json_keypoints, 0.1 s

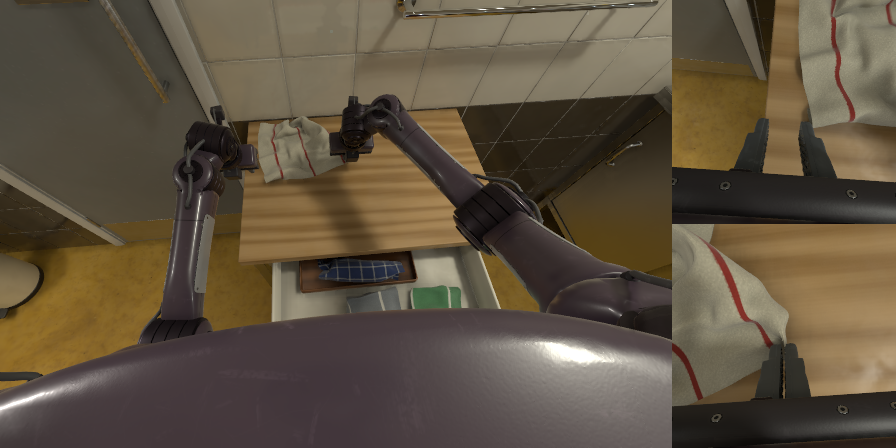R 679 -101 158, 40 2 -92, -1 -100 -2, 2. L 616 182 210, 44 0 -90, -1 -100 0, 29. Base. Camera 121 -7 783, 47 -5 -88, -11 -99 0
{"right": {"points": [631.2, -103.2, 267.5, 679.4, -89.7, 157.8, 679.3, -112.0, 157.3]}, "left": {"points": [563.7, 182.4, 317.7, 616.0, 157.7, 209.8, 616.4, 206.3, 209.8]}, "base": [0.0, 0.0, 0.000]}

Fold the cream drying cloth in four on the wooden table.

{"right": {"points": [628.2, -129.1, 267.6, 676.3, -114.0, 158.1, 676.2, -137.9, 157.4]}, "left": {"points": [563.8, 182.4, 317.9, 616.1, 157.6, 210.0, 616.5, 206.2, 209.9]}, "base": [0.0, -0.1, 0.000]}
